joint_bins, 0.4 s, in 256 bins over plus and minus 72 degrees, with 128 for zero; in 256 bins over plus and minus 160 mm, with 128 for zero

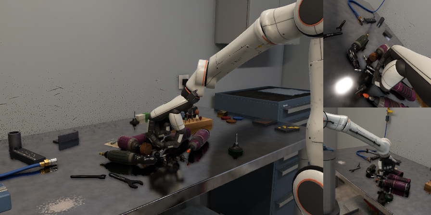R joints 85 2 115 26 47 -78, 206 -509 19, 0 0 -100, 72 -70 0, 0, tips 25 54 154, 27 75 156, 10 64 89, -14 60 80, -31 60 72. Torso joints 387. Camera 586 364 347, -38 -90 -19, -92 39 1

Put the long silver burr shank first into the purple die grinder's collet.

129 128 128 130 128 127 1 128 128 128 128 128 128 128 128 128 128 128 128 128 128 128 128
